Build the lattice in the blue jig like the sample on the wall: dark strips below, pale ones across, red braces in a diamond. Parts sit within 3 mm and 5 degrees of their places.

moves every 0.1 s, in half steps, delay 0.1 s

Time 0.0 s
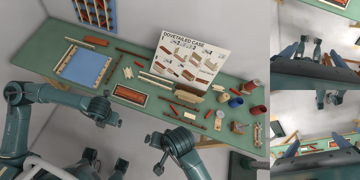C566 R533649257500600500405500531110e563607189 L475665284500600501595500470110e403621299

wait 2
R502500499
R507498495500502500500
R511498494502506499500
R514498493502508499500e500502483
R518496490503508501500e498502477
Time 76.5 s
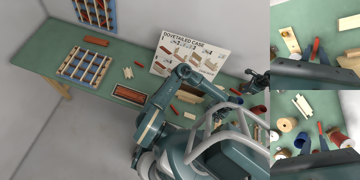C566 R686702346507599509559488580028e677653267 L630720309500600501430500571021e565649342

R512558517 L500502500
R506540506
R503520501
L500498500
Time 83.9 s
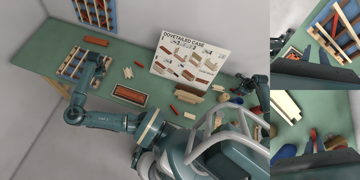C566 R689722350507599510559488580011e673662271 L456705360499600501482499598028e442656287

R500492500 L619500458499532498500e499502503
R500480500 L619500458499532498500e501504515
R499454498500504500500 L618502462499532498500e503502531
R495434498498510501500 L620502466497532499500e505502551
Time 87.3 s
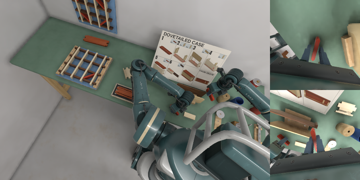C566 R623693333500600500598500522011e669647274 L574721315500600500584500554023e512664357

L500502500
hold
hold
L500500500
L500494500
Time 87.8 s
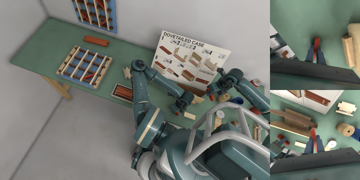C566 R623693333500600500598500522011e669647274 L574721315500600500584500554011e512664357

L500484500
L500468500500502500500
L498454501500506500500
L499446504500520500500
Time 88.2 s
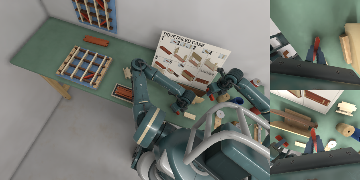C566 R623693333500600500598500522011e669647274 L574714315500600500585499552011e512661357

L498448507500534500500
L495462517501536502500
L494478525501532502500
L496494525500524500500
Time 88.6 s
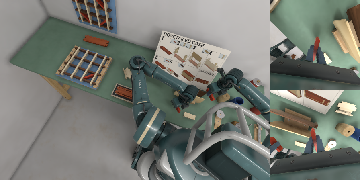C566 R623693333500600500598500522011e669647274 L573706318500600501595500532011e510657357

L497502516500516500500
L498504507
hold
hold
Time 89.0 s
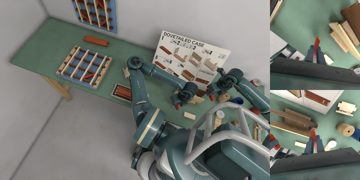C566 R623693333500600500598500522011e669647274 L573706321500600501597500523011e507657356

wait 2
B500502500
B500504501
B499506501
B499508501
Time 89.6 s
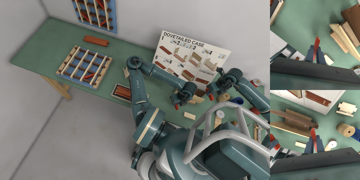C566 R622693334500600500598500522011e668647275 L571706322500600501597500523011e506657357

B499510502
B499513503
B499515503
B499516502
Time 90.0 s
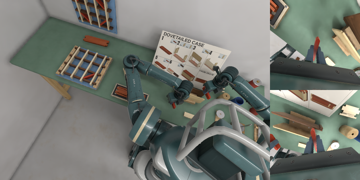C566 R617693336500600500597500522011e664647277 L567706324500600501597500524011e502657358

B498518503
B498520504
B498522504
B498523504
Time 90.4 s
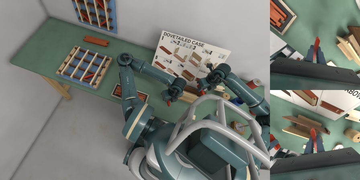C566 R607693341500600500597500524011e655647283 L557706328500600501597500525011e491657362

B498525504
B498527505
B497529505
B497530505
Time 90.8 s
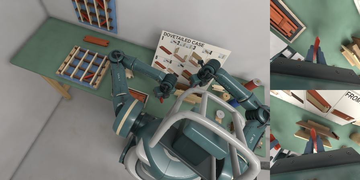C566 R597693346500600500597500525011e647647288 L547706333500600501597500526011e483657365

B497531505
B497532506
B497534506
B497535506
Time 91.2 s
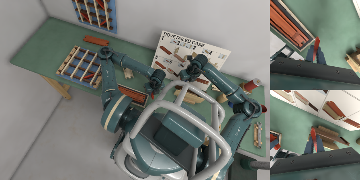C566 R581693354500600500596500527011e630647298 L531706339500600501596500528011e464657372

B497536506
B497537507
B497538507
B496538507
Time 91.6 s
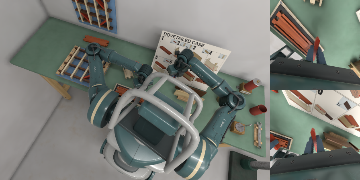C566 R566693361500600500596500528011e618647304 L517706345500600501596500529011e452657376

B496538507
B496540507
B497540507
B497540507
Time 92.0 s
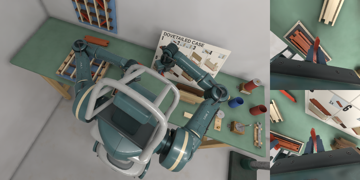C566 R546693370500600500595500531011e597647315 L497706353500600501595500532011e429657382

B496540507
B496540507
B496540507
B496540507
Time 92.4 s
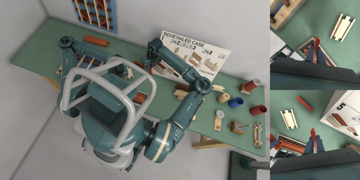C566 R527693377500600500595500533011e580647324 L479706359500600501594500534011e410657387

B496540507
B497540507
B497539507
B497539507
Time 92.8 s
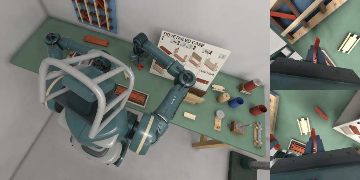C566 R511693383500600500594500534011e567647330 L463706365500600501594500535011e396657391

B496538507
B496537506
L500500500 B497536506
B497535506
